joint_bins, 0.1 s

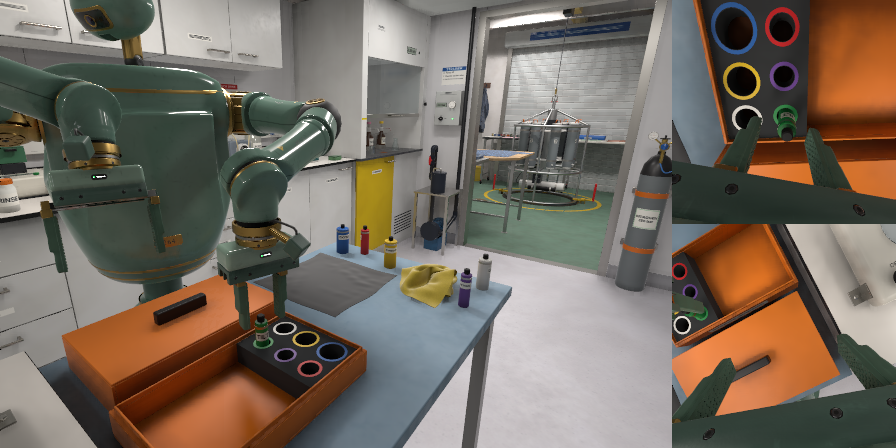R joints -59 147 62 125 103 -79 115, 428 -128 199, 33 0 -94, 0 -100 0, 110. L joints 93 10 -104 69 120 -90 85, 531 45 90, 0 0 -100, 0 -100 0, 48. Torso joints 388. Base. Camera 1013 -168 391, -77 57 -29, 59 80 0

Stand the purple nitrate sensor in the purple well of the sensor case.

128 128 128 128 128 128 128 255 132 136 129 135 129 126 128 113 128 128 128 128
